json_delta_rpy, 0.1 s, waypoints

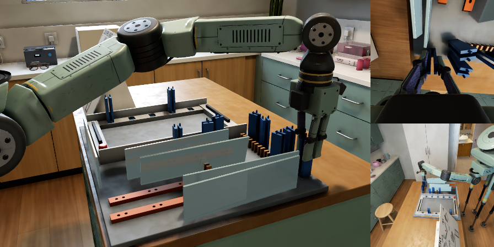R 774 -296 78, 0 0 -100, 23 97 0, 18. Base. Camera 149 -623 405, 60 71 -37, 75 -66 -3

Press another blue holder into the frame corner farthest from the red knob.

{"arm": {"position": {"x": -0.4, "y": 0.2, "z": 1.1}, "rotation": {"roll": -0.6, "pitch": 0.4, "yaw": 0.5}, "grip": 0.00}, "base": {"forward": -0.5, "left": -0.4, "turn_left": 0.0}}
